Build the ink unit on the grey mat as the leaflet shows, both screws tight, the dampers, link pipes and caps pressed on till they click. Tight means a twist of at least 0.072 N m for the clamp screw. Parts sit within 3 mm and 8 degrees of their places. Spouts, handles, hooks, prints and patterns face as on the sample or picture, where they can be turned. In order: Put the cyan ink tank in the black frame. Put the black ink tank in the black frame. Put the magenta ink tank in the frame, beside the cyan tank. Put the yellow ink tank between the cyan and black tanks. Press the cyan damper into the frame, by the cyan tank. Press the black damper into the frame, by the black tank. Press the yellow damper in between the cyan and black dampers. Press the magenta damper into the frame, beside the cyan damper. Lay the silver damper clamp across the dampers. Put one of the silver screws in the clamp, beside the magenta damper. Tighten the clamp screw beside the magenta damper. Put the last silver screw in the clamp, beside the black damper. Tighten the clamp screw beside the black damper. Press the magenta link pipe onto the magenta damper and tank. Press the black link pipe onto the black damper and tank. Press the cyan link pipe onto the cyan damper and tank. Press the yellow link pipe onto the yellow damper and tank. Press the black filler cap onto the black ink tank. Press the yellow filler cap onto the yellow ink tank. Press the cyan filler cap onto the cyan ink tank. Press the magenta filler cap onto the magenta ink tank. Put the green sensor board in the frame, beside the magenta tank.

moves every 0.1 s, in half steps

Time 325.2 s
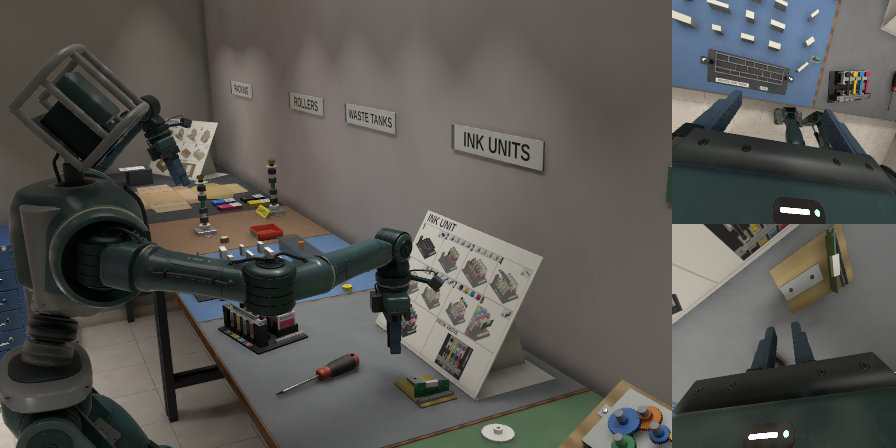C516 R526659580500600500512500401022e470604531 L395600720536593498538483409110e321600729

R573506421500488498500
R561504434500490500500
R545502450498492500500
R527502471
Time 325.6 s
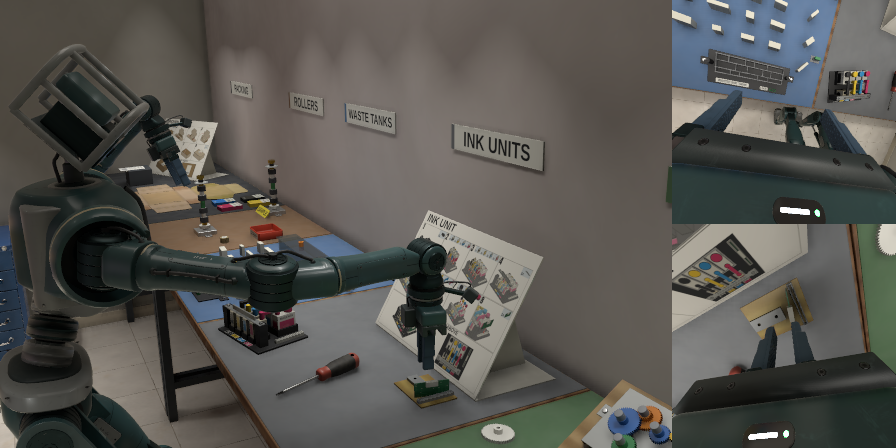C516 R539660566499600501519501402022e471604535 L395600720536593498538484409110e321600729

R513502487
R504500498500500498500
R500500502
hold
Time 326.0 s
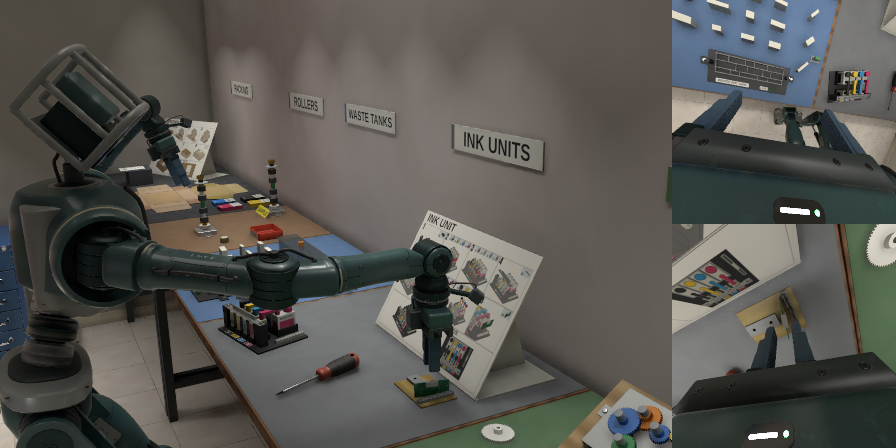C516 R541660564500600500520500402022e471604535 L395600720536593498538484409110e321600729

hold
R500514500
R502526498
R502538498
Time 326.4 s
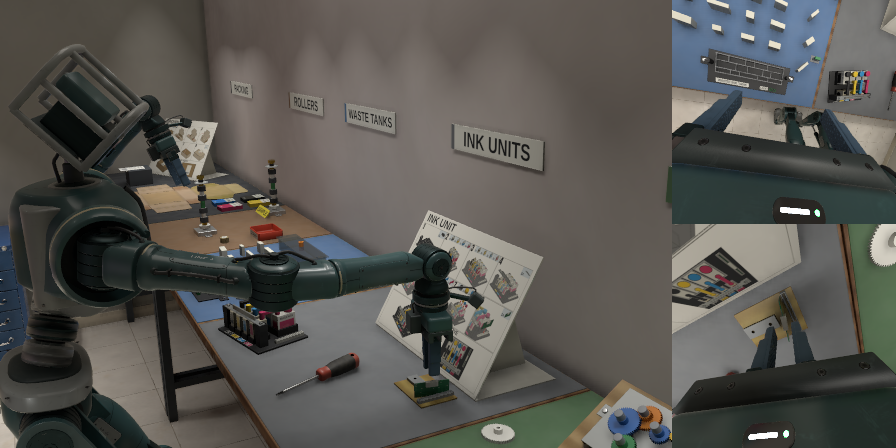C516 R541663564500600500519500402022e471605536 L395600720536593498538484409110e321600729

R500540500
R500534500
R500524500
R500512500
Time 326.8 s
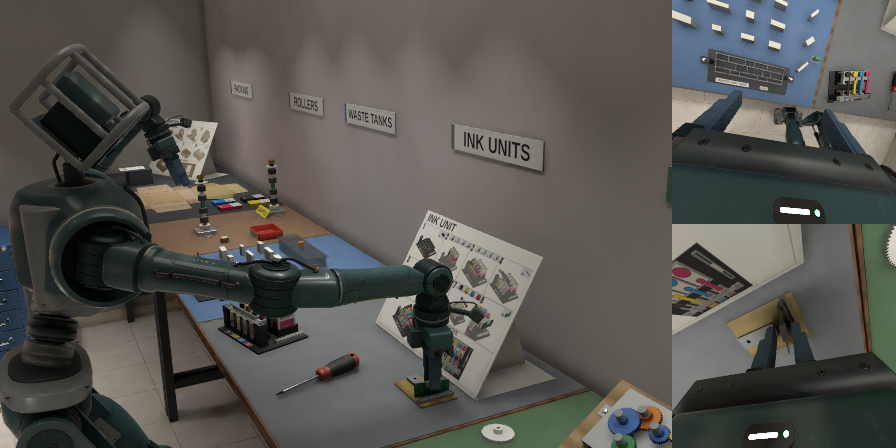C516 R541670564500600500520500402022e471608537 L395600720536593498538484409110e321600729

hold
R500500500
R500500500500500500478
R500500500
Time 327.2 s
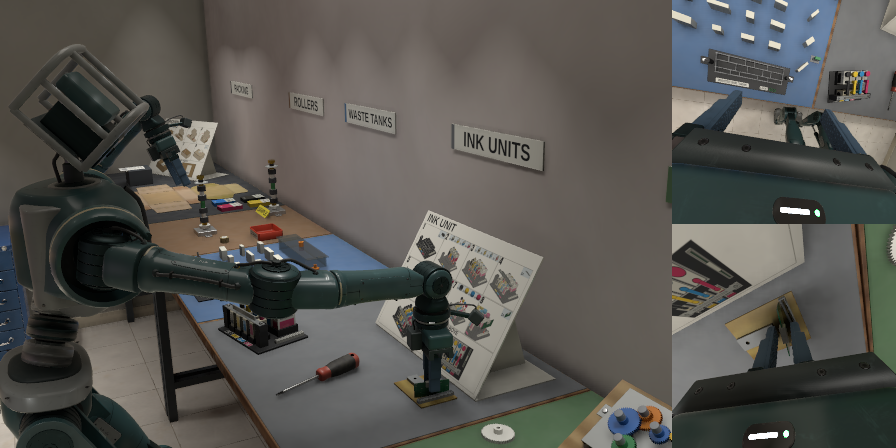C516 R541671564500600500520500402015e471608537 L395600720536593498538484409110e321600729

hold
hold
hold
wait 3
R500480502
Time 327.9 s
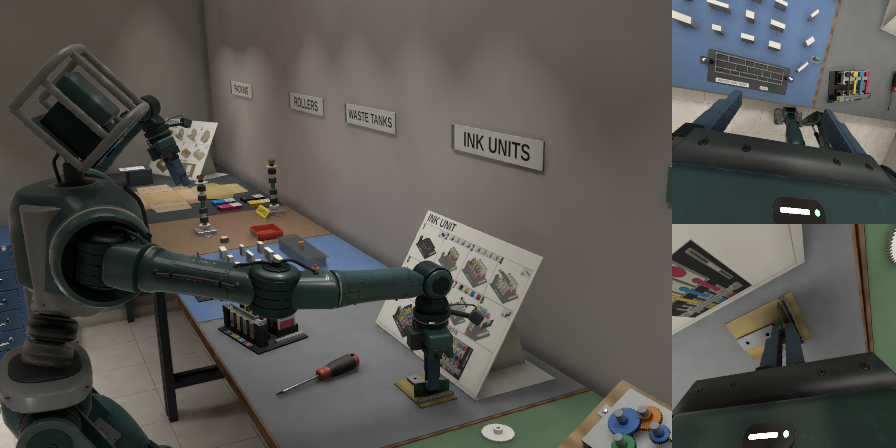C516 R541671564500600500520500402007e471608537 L395600720536593498538484409110e321600729

R495460506500498500500
R476448522500494500500
R455450542500490500500
R437462560500488500500
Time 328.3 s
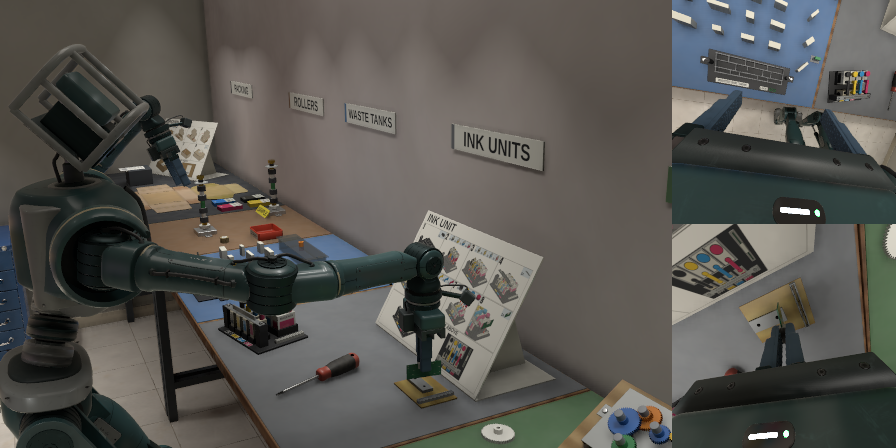C516 R536661569501600500524500403007e470605532 L395600720536593498538484409110e321600729

R426478571500488502500
R420492574500486502500e495494485
R420498574500486502500
R420500576502486502500
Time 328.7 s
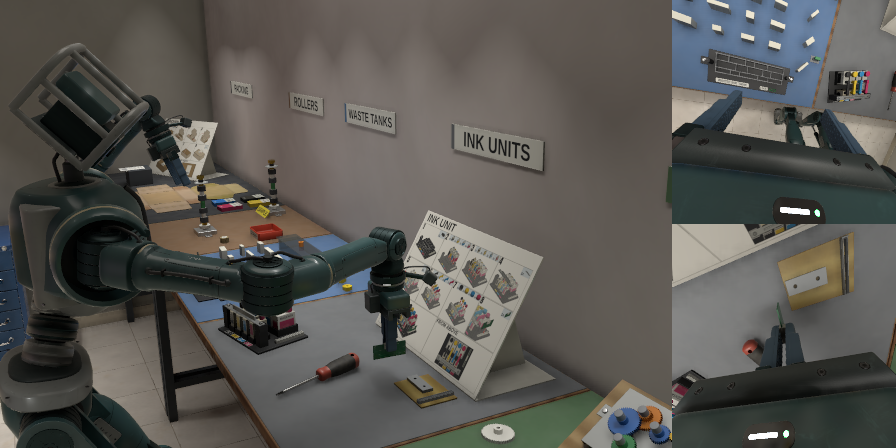C516 R520658584501600500533499406007e469603528 L395599720536593499538484409110e321600729

R420502576502488502500
R422500576500488502500
R422500574500486500500
R420500576500486500500
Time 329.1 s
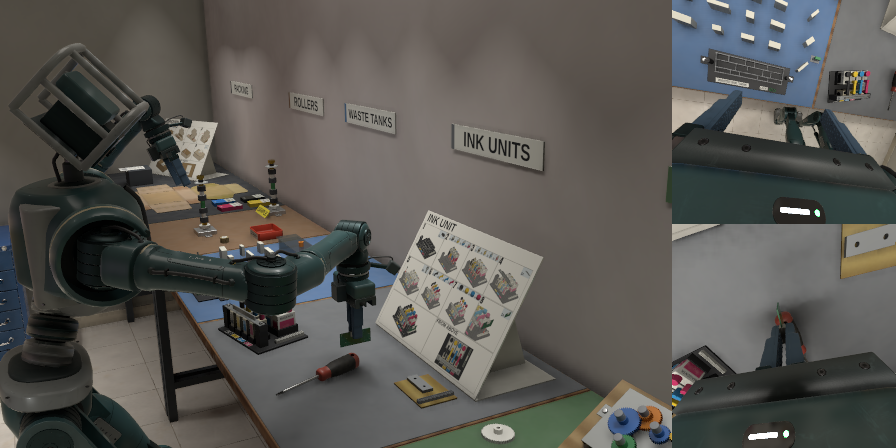C516 R504658600501600500542500409007e470605532 L395600720536593498538484409110e321600729

R422500574500488500500
R422500574500486502500
R422502574500486502500
R422502574500486500500
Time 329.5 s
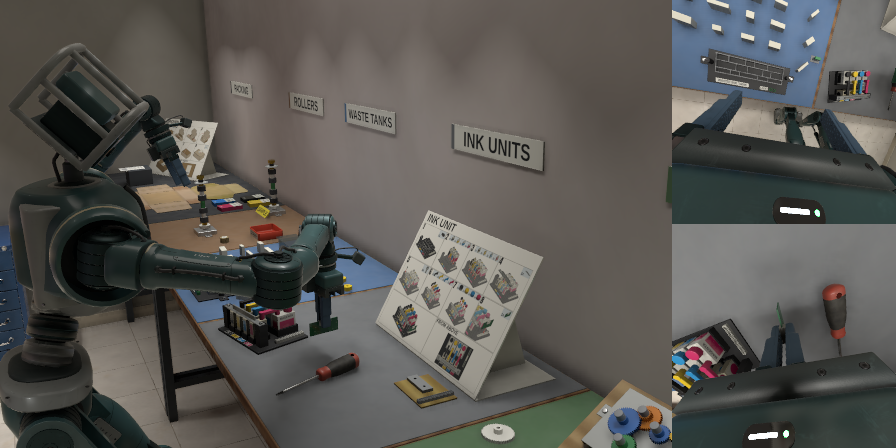C516 R487658616500600499551499414007e472606542 L395600720536593498538484409110e321600729

R422504574500488500500
R426512571502488500500
R433522563502488500500
R453532543500490500500
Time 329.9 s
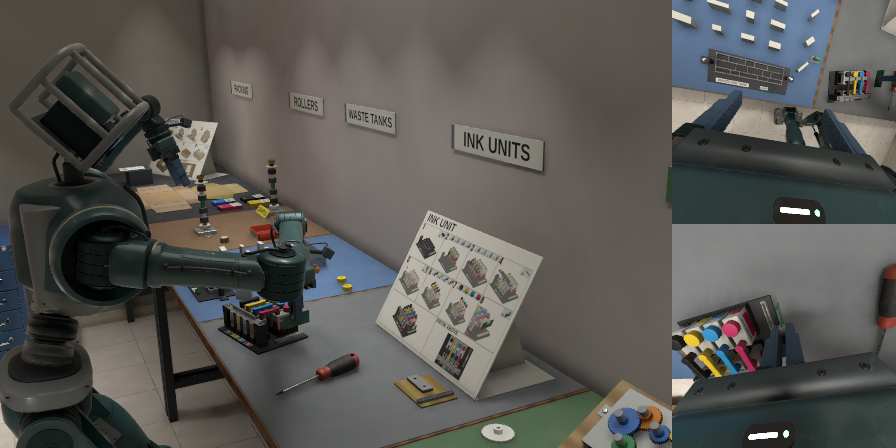C516 R471661631501600500558499419007e472608556 L395600720536593498538484409110e321600729

R475534524500494502500
R491524509
hold
hold
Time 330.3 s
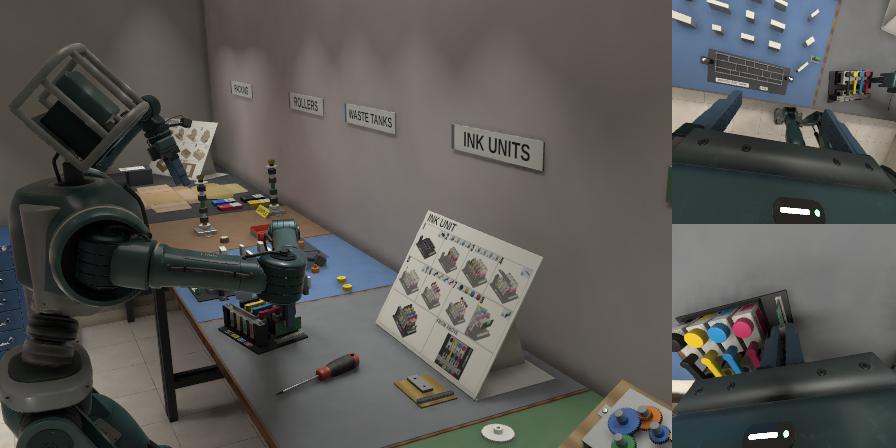C516 R468666634500600500560500420007e472611559 L395600720536593498538484409110e321600729

hold
hold
hold
R502498498
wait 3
R500510500500498498500
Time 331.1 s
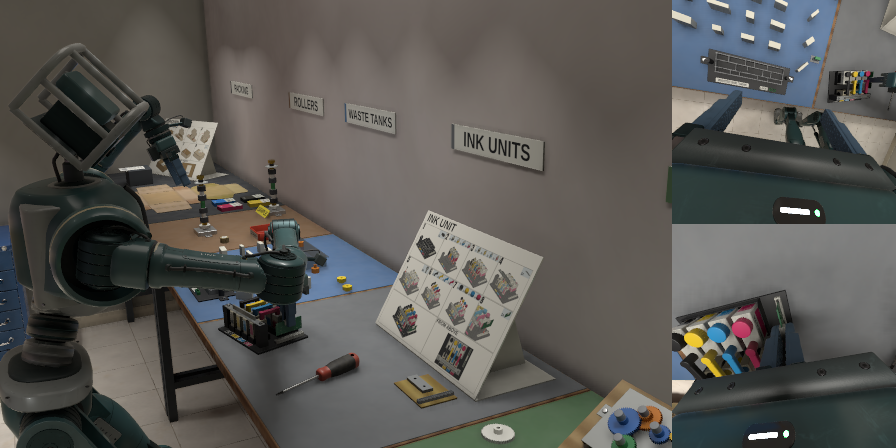C516 R468666634500600500560500420007e472611559 L395600720536593498538484409110e321600729

R500520500
R498524500500500498500
R500522500
R500514500
